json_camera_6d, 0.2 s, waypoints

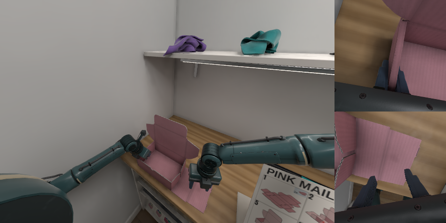R 135 320 476, -5 85 53, 99 11 -8, 57. L -119 256 675, 28 54 80, 82 31 -49, 9. Base. Head 19 31. Camera 590, 0 -86 -51
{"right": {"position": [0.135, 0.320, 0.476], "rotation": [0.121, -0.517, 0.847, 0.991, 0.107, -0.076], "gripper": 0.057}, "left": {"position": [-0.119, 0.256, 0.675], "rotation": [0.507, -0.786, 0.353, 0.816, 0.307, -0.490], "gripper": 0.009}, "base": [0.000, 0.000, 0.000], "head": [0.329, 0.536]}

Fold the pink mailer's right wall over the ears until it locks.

{"right": {"position": [0.148, 0.334, 0.482], "rotation": [0.280, -0.491, 0.825, 0.958, 0.194, -0.210], "gripper": 0.059}, "left": {"position": [-0.120, 0.260, 0.678], "rotation": [0.510, -0.787, 0.347, 0.815, 0.313, -0.488], "gripper": 0.000}, "base": [0.000, 0.000, 0.000], "head": [0.329, 0.536]}
